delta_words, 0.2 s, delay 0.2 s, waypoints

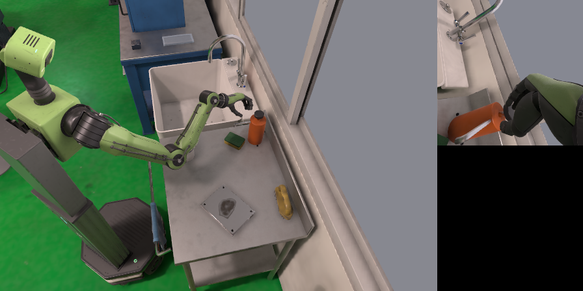R 123 1035 974, 53 84 -12, 61 -28 74, 31, tips 15 23 124, 21 68 125, 4 69 125, -13 71 122. Camera 2120, 0 80 60, 100 -1 0

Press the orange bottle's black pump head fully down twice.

R right 58 up 24 away 4 tipaway 9 cw 5 tipright 2 open 1t500501500i500501500m500501500r500501500
